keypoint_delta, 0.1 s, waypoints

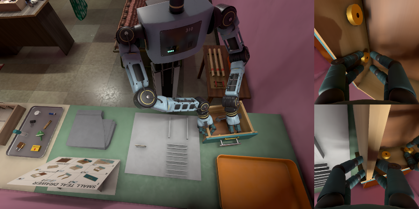R 255 854 261, 30 86 -41, 96 -28 11, 8, tips 18 -13 130, 19 11 130, -19 15 130, -19 -9 130. L 424 874 268, 31 81 -50, 9 50 86, 13, tips 19 15 131, 19 -14 131, -19 -14 131, -19 15 131. Base. Camera 947, -5 88 47, 100 6 0

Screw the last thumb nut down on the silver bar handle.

R499502498510499503495503502t500521490i500463473m500462471r500533478 L507499501488506502490500495t500499500i500500500m500500500r500500500 B500500500
